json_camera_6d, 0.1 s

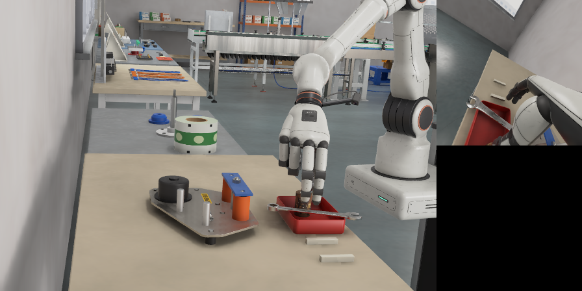R 211 99 1391, -6 98 17, -14 16 -98, 102, tips 22 0 177, 33 123 178, 9 125 178, -14 57 94, -30 55 84. Base. Camera 1347, 6 -97 -23
{"arm": {"position": [0.211, 0.099, 1.391], "rotation": [0.988, 0.087, -0.129, -0.142, 0.160, -0.977], "gripper": 0.102, "thumb": [0.022, 0.000, 0.177], "index": [0.033, 0.123, 0.178], "middle": [0.009, 0.125, 0.178], "ring": [-0.014, 0.057, 0.094], "little": [-0.030, 0.055, 0.084]}, "base": [0.000, 0.000, 0.000]}

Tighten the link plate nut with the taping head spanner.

{"arm": {"position": [0.211, 0.100, 1.390], "rotation": [0.988, 0.087, -0.129, -0.142, 0.160, -0.977], "gripper": 0.084, "thumb": [0.022, 0.010, 0.177], "index": [0.033, 0.113, 0.178], "middle": [0.009, 0.112, 0.178], "ring": [-0.014, 0.057, 0.094], "little": [-0.030, 0.055, 0.084]}, "base": [0.000, 0.000, 0.000]}
